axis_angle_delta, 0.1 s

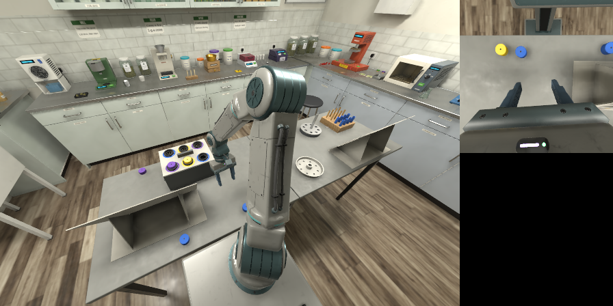R 393 -53 1008, -31 -3 -95, -9 100 0, 62. Base. Camera -3 115 1623, 64 -30 -71, -42 -91 0

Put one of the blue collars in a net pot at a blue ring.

position: -4.2 -2.8 -1.9; rotation: -0.01 0.50 -0.87 2.3
base: 0.0 0.0 0.0
